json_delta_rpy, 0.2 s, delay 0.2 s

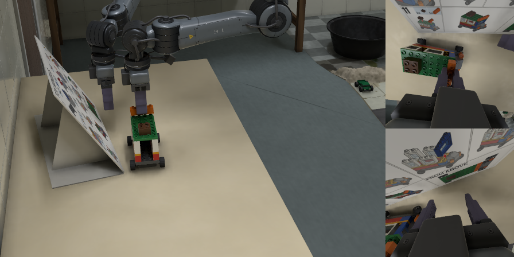R 242 -189 87, 0 0 -100, -74 -67 0, 70. L 297 -19 132, 0 0 -100, -74 -67 0, 14. Base. Camera 1465 940 925, -72 -49 -50, -55 84 -3

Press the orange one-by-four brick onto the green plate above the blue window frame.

{"left": {"position": {"x": 0.0, "y": -0.1, "z": -4.6}, "grip": 0.00}}
